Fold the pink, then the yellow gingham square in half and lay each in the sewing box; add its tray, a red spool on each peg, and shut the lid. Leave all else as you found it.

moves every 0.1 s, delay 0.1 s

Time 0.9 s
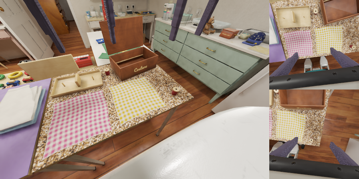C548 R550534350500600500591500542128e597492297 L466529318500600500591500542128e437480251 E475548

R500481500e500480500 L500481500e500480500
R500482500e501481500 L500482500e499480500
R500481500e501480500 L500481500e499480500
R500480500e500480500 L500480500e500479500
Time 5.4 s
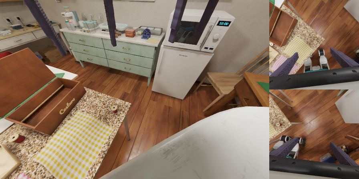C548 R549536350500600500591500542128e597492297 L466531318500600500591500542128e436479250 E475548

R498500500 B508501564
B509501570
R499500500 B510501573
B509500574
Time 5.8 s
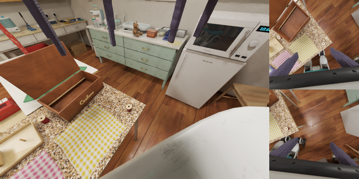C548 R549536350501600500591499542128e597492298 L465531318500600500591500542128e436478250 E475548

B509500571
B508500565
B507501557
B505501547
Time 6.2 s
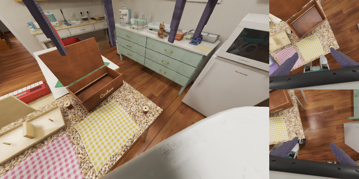C548 R549536350501600500591499542128e597492298 L466531318500600500591500542128e436478250 E475548

B504500534
R502500499 B503500520
L502500500
R502500500
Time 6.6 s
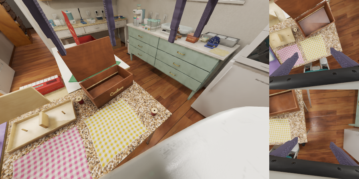C548 R549536350501600500591499542128e597492297 L466531318500600500591500542128e436478250 E475548

L501500500
hold
hold
hold
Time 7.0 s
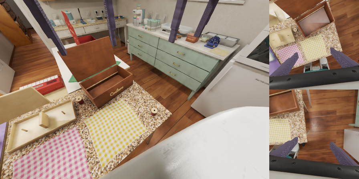C548 R550536350501600500591499542128e598492297 L466531318500600500591500542128e436479250 E475548

hold
E504500
E524502
E553504
E580506
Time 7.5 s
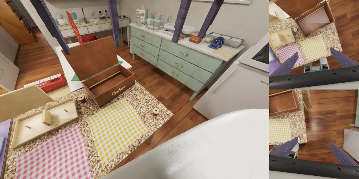C548 R560536346501600500594499535128e603492289 L473531320500600500594500534128e438478256 E480548

E590507
E579506
E551504
hold
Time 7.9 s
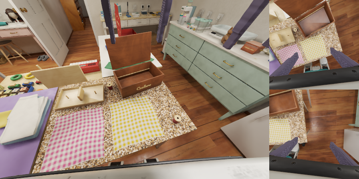C550 R594535318501600500600499501128e616492250 L505531324500600500600500501128e450478274 E499550

hold
hold
hold
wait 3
R494502500500502500500
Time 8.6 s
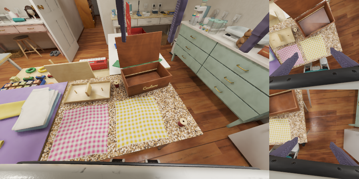C550 R597535315501600500600499498128e617492247 L508531323500600500600500498128e451478276 E501550

R483507498500505500500
R473512496500507500500e501504504
R469514494500508500500e502506505
R475512494499508501500e502504504
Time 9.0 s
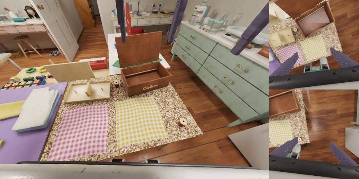C550 R589539314501600500599499490128e617492248 L508531323500600500600500498128e451478276 E501550

R486507496
R495502498500501501500
hold
hold
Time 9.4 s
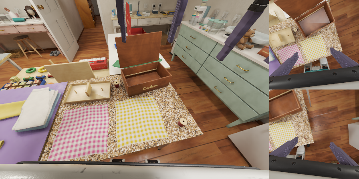C550 R584541313500600500599500484128e617493248 L508531323500600500600500498128e451478276 E501550

hold
R489505498500503500500e500503504 L492506497500496500500
R477511496500507500500e500506508 L482513492500491500500
R465517494499510500500e499507513 L470520487500486499500
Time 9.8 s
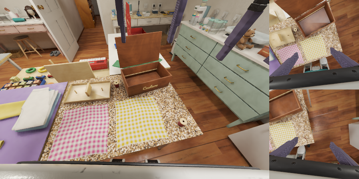C550 R582542312500600500598500483128e617493249 L506532323500600500600500500128e449477276 E501550

R455521492499512501500 L463525484499482499500e454490490
R448525490499514501500 L458528482499479499500e449497494
R446526490500515501500 L456530481499478500500e447503495
R445527490500516501500 L455531480499478500500e447508495
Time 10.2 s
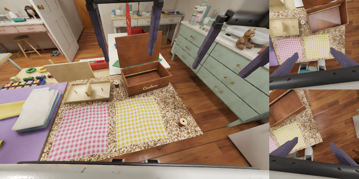C550 R561552309500600499593500463128e612491257 L489544316501600500595499530128e424474271 E501550

R444526490499516501500 L455532480499478500500e447514496
R444526490499516502500 L455532481499477500500e449517493
R444527490500516502500 L455531481499477500500e451521491
R445527489500516502500 L456530480499478500500e450527491
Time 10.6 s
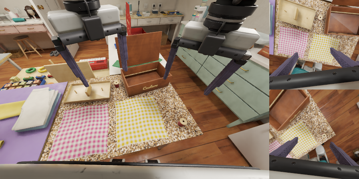C550 R540563305499600498583500444128e602486263 L472556308502600500582498557128e407479269 E501550

R448525491500515501500 L459529482499479500500e454530491
R467515495500509501500e482507522 L475518489499487500500e473520494
R489505498e507524522 L492506496
Re517530519
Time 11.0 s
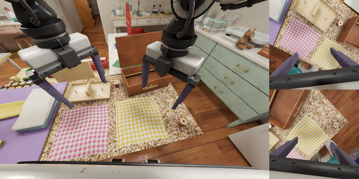C550 R520572301499600499570500429128e589487275 L456568301504600500563498578128e389490265 E501550

Re514531518
Re511531518
Re508531517
Re506532516
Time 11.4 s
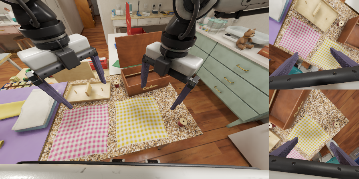C550 R519573301497600499570501429128e594500283 L456568301503600500563498577128e389490266 E501550

Re503534516 L500500500
Re501533515
R500501500e498533514
R498502500499500500460e496532513 L499501500500499500460
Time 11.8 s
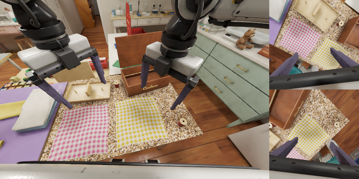C550 R519572301497600499570501429128e595515289 L456568301503600499563499577128e389490265 E501550

R481510497499505500460e481523516 L485511494500492500460e483516495
R459520493500512500460 L466523486499483499460e464533486
R445526490500515500460 L455531482499478499500e455544477
R444527489500515500462 L454532480499478500500e457552472
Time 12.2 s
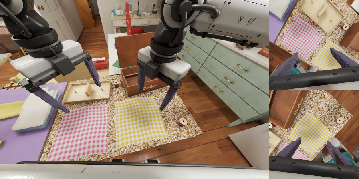C550 R508578299497600498561501421088e582521297 L446574297504600499549498587120e376502260 E501550

R446527489500516501500 L455532480499478501460e462558467
R445527490500516501500 L455532481499478501466e467560460
R444527490500516501500 L455532481499477500500e476558453
R445528490500516501500 L455532481499477500500
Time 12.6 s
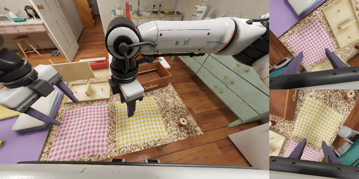C550 R484590295497600498541500409054e558524301 L427588289505600500518499598088e361528242 E501550

R449530491500516502500 L459534483499477501500
R454533492500515502500 L463536484499478501500e500539451
R466536495500510501500 L471539488500485501500
R478539497500504501500 L480541492
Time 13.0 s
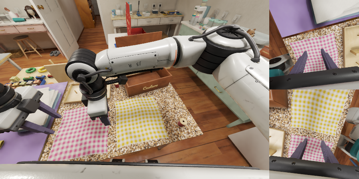C550 R463604290496600498520499402054e539531300 L410604282506600501484500599054e361546220 E501550

R489537499 L490537497e501498488
R497530501 L496530499e499491498
R500518501 L499517500
hold
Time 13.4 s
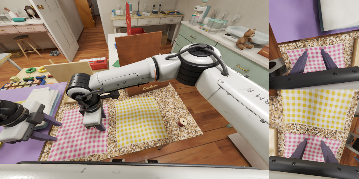C550 R459618290495600499518499402054e536537299 L406618280505600501482500598054e361545218 E501550

L500500500
hold
L500501500
R500506501500501500500 L500506501
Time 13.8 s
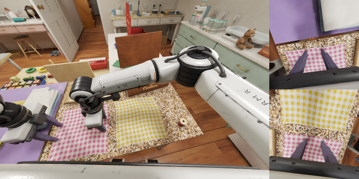C550 R459618290495600499518500402054e536537299 L406619281505600501482500598054e361545218 E501550

R500514502 L499511502
R500514501 L498510502
R500508500 L499503501500501500500
L499502501
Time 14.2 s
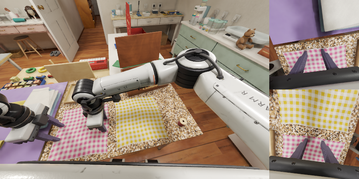C550 R458621291494600499517500401053e535539299 L405621281505600501483500598054e360544219 E501550

R501506500
R501505500
R501504500 L499503501500500500500
hold
hold
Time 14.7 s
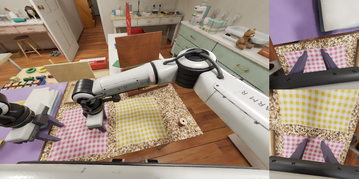C550 R458621291495600499517500401053e535539299 L406621281505600501483500599054e360544219 E501550

R501504500500500500492 L499503501500500500492
hold
R502504501500500500490 L500502502500500500490
R502505501500500500492 L501502501500500500490
R503504501500500499490 L501503501500500499490
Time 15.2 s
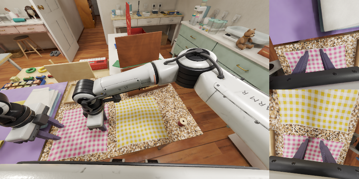C550 R459621291494600499517500401039e536539299 L406621281505600501483500598041e360544220 E501550

R503504502500500499490 L501503501500500499490
R503504502500500500490 L501503501500500500490
R503504502500500500500 L502503500500500500490
R503505501500500499490 L502503500500500499490
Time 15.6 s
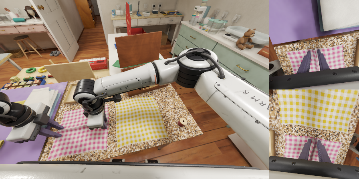C550 R459621291494600499517500401025e537539300 L406621282504600501483500598022e360544220 E501550

R504505501 L502503500
R504505501500500499492 L502503500500500499492
hold
R504504501500500499495 L502503500500501500495
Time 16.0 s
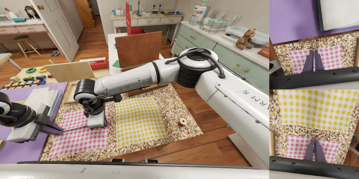C550 R459621291494600499517500401007e537539300 L407621282505600501482500598006e360544220 E501550

R505505501 L503503500
L503503500
hold
hold
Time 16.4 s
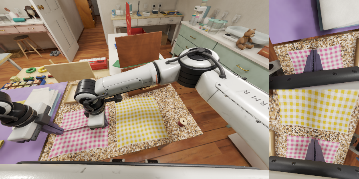C550 R460621291494600500517501401002e537539300 L407621282504600501483499599002e360543221 E501550

hold
R504491501 L502489500
R504476501 L502474500
R501459501 L501459499
R500449500 L500450499
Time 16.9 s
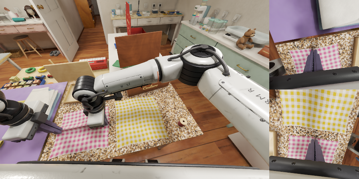C550 R461614291494600500517500401002e538533300 L407613282505600501483499599002e360544219 E501550

R501446501 L501446500
R503447502 L503446502499500500500
R511449508 L511449507499499500500
R521454514500499500500 L521454512500499500500
